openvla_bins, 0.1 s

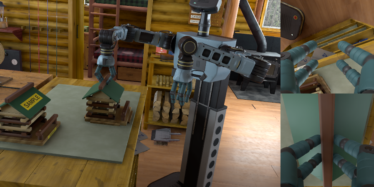R -177 -64 1420, -9 94 33, 99 11 -6, 13, tips 18 -15 130, 19 15 130, -19 15 130, -19 -15 130. L 162 26 1140, -8 94 34, -48 26 -84, 32, tips 19 24 131, 19 -24 131, -19 -24 131, -19 24 131. Base. Camera 629, 8 -94 -34

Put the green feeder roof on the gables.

129 123 126 128 128 128 34 128 125 129 128 132 129 128 133 129 128 123 129 128 128 128 128 128 128 73 128 128 128 128 128 128 128 128 128 128 128 128 128 128 128
